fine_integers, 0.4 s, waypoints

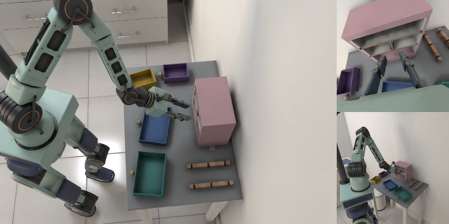R 490 281 917, 69 28 -67, 37 -93 0, 44. Base. Camera 600 -286 2073, -13 42 -90, 96 28 -1
48988,28063,91701,-26911,-5123,-11883,4400,0,0,0

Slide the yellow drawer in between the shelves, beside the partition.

48781,28160,91803,-26909,-5131,-11924,4400,-7880,3282,0
